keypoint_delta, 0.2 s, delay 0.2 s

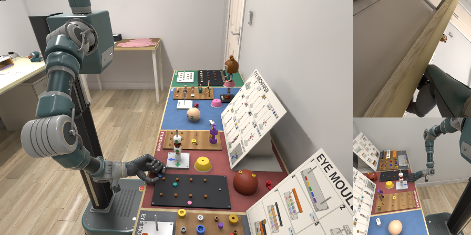R -72 606 582, 86 4 -51, 51 0 86, 14, tips 17 26 107, 18 66 108, 7 43 72, -10 40 64, -21 39 58. Base. Camera 615, -2 52 85, 100 4 0

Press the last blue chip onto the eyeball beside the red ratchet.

R500497500502501504498501496t500502499i500500500m500500502r500500502l500500501 B500500500
